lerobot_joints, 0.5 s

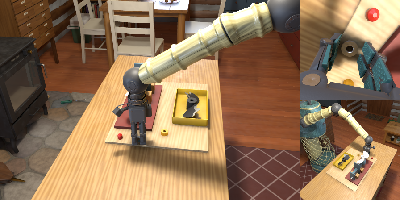R joints 118 -2 -20 66 23 -56 -17, 940 -349 30, 0 1 -100, -7 -100 -1, 46. Torso joints 598. Camera 1005 481 720, -11 -83 -54, -99 14 -2
{"j1.pos": 117.8, "j2.pos": -2.2, "j3.pos": -20.0, "j4.pos": 65.9, "j5.pos": 23.2, "j6.pos": -55.7, "j7.pos": -17.1, "grip.pos": 41, "t1.pos": 597.7}

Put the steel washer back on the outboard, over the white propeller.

{"j1.pos": 117.8, "j2.pos": -2.1, "j3.pos": -20.0, "j4.pos": 65.8, "j5.pos": 23.2, "j6.pos": -55.7, "j7.pos": -17.0, "grip.pos": 0, "t1.pos": 597.6}
